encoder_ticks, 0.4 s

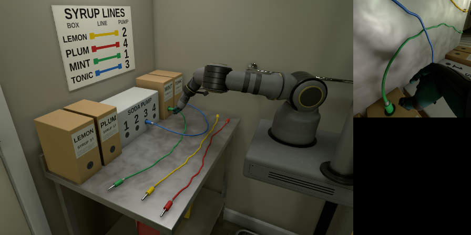R joints -23 82 -75 92 -59 -75 -7, 584 -177 82, 66 -40 -63, 6 87 -49, 24, tips 13 14 105, 13 64 105, 5 36 62. Torso joints 590. Base. Camera 105 769 539, 41 -81 -43, -89 -45 0
1783,2985,1196,3091,1373,1189,1965,24,13,14,105,13,64,105,5,36,62,590,0,0,2048

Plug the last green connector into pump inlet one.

1630,2846,1226,3216,1293,1195,2363,24,12,14,104,13,65,105,6,36,62,590,0,0,2048
